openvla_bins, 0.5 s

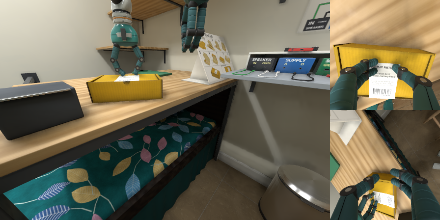R 64 -195 339, -5 69 72, 15 72 -67, 24, tips 0 -21 145, 12 20 147, -12 20 146. L -140 -150 448, 0 90 43, 98 -10 20, 31, tips 0 25 145, 12 -23 147, -12 -24 146. Base. Head 0 25. Camera 977, 0 -91 -42

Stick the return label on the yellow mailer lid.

128 128 128 128 128 128 49 128 128 128 128 128 128 128 128 128 128 116 119 128 140 135 194 128 160 130 128 99 130 128 99 130 128 128 128 128 128
